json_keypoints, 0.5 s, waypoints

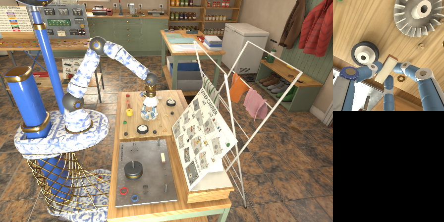R 494 2 98, -1 1 -100, 100 6 -1, 21, tips 0 -21 147, 14 9 147, -14 9 147. Base. Camera 410 -1040 837, 14 82 -56, 99 -15 4
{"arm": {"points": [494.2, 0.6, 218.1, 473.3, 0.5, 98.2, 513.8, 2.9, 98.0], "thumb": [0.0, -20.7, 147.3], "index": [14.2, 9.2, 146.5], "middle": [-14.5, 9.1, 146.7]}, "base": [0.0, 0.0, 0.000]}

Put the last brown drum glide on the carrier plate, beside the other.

{"arm": {"points": [517.0, -183.9, 218.5, 504.2, -183.8, 98.5, 529.8, -183.2, 98.5], "thumb": [0.0, -13.1, 143.9], "index": [12.1, 4.5, 145.0], "middle": [-12.3, 4.4, 145.2]}, "base": [0.1, 0.0, 0.000]}
